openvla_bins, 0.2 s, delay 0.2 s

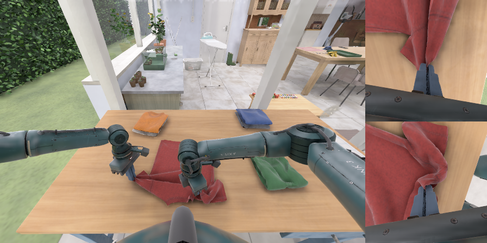R 49 265 512, 15 83 53, 40 44 -80, 2. L -211 230 561, 6 88 47, -29 47 -83, 3. Base. Head 0 39. Camera 1385, 0 -78 -63

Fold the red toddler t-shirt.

128 128 128 128 128 128 4 128 128 128 128 128 128 5 128 128 128 128 128
